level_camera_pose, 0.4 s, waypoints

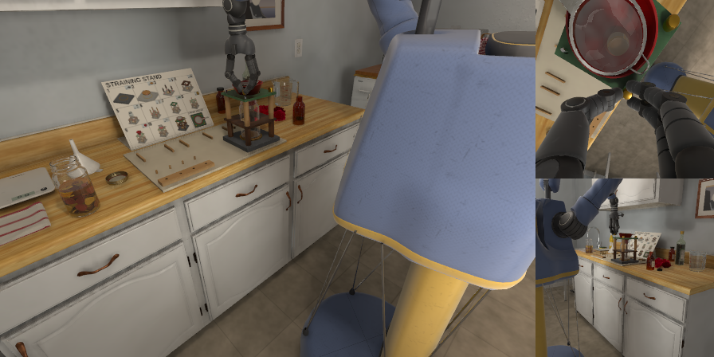R -95 248 1068, 3 100 7, 94 -1 -33, 5, tips 0 -14 176, 15 11 177, -15 15 178. Base. Camera 1426, -1 52 86, 100 2 0
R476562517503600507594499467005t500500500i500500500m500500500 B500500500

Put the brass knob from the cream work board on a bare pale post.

R476565517502599511594502467000t500511495i500494498m500489496
